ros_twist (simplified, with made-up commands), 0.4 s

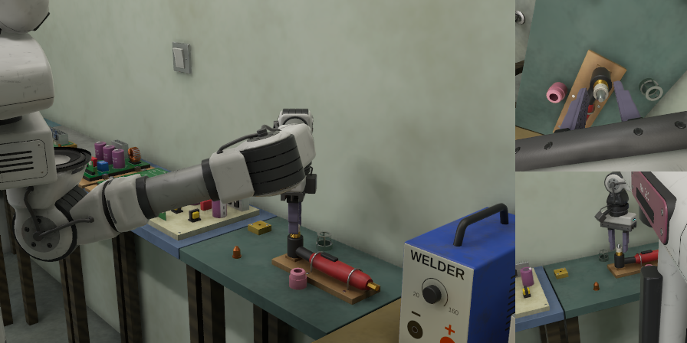R 749 148 914, 0 0 -100, 57 82 0, 37. Camera 139 -1044 1467, 38 87 -31, 91 -41 -2

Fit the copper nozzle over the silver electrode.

twist: {linear: {x: -0.022, y: 0.018, z: 0.114}, angular: {x: 0.00, y: -0.02, z: 0.25}}
gripper: {position: 0.037}
